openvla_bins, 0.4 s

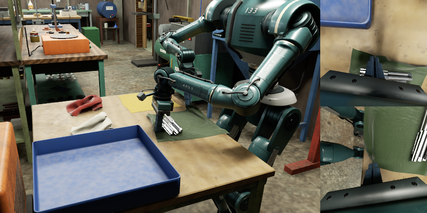R 128 -19 1325, 6 97 22, -72 20 -66, 2. L -8 84 1120, -12 94 33, -22 -35 91, 2. Base. Camera 518, 2 -93 -37

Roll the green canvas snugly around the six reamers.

128 128 128 128 128 128 0 132 121 126 120 115 145 9 128 128 128
